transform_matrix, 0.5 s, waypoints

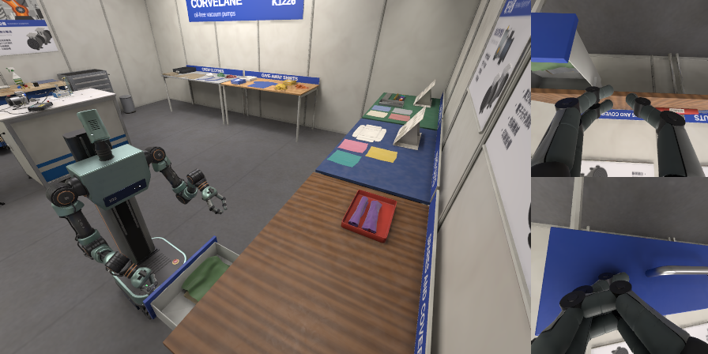R 614 -173 717, 77 28 -57, -35 94 0, 0, tips 0 4 137, 12 -32 61, -12 -32 61. L 569 270 857, 77 1 -64, -2 100 0, 17, tips 0 18 146, 12 -16 147, -12 -17 147. Base. Camera 1355 -392 1716, -50 68 -55, 81 58 -2
right matrix: -0.537 -0.350 0.767 0.614 -0.205 0.937 0.284 -0.173 -0.818 -0.004 -0.575 0.717; gripper: 0.000; thumb: 0.000 0.004 0.137; index: 0.012 -0.032 0.061; middle: -0.012 -0.032 0.061
left matrix: -0.641 -0.016 0.768 0.569 -0.011 1.000 0.012 0.270 -0.768 -0.001 -0.641 0.857; gripper: 0.017; thumb: 0.000 0.018 0.146; index: 0.012 -0.016 0.147; middle: -0.012 -0.017 0.147
base: 0.000 0.000 0.000

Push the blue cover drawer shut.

right matrix: -0.535 -0.353 0.768 0.665 -0.206 0.936 0.287 -0.170 -0.819 -0.005 -0.573 0.717; thumb: 0.000 0.010 0.134; index: 0.012 -0.002 0.027; middle: -0.012 -0.002 0.026
left matrix: -0.642 -0.016 0.767 0.570 -0.011 1.000 0.012 0.270 -0.767 -0.001 -0.642 0.857
